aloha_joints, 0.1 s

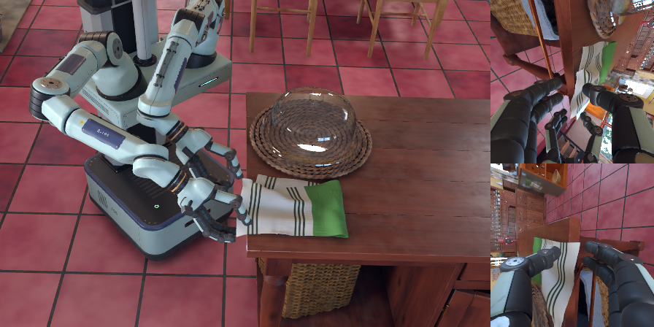R joints 51 61 67 78 132 -32 -24, 857 -330 884, 72 41 -55, -39 -42 -82, 40, tips 0 -32 177, 15 31 178, -15 31 179. L joints -50 80 0 42 -95 86 -94, 731 -245 907, 74 33 -58, 41 45 79, 35, tips 0 30 176, 15 -28 178, -15 -28 178. Torso joints 381. Camera 1575 -1018 2022, -52 52 -68, 67 74 4
[-0.878, 1.391, -0.007, 0.725, -1.655, 1.506, -1.646, 0.23, 0.000, 0.030, 0.176, 0.015, -0.028, 0.178, -0.015, -0.028, 0.178, 0.892, 1.058, 1.163, 1.355, 2.299, -0.567, -0.411, 0.27, 0.000, -0.032, 0.177, 0.015, 0.031, 0.178, -0.015, 0.031, 0.179, 0.381]

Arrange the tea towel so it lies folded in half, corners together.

[-0.873, 1.394, -0.007, 0.720, -1.653, 1.502, -1.648, 0.22, 0.000, 0.029, 0.176, 0.015, -0.026, 0.178, -0.015, -0.026, 0.178, 0.889, 1.060, 1.163, 1.351, 2.299, -0.569, -0.411, 0.26, 0.000, -0.032, 0.177, 0.015, 0.031, 0.178, -0.015, 0.031, 0.179, 0.381]
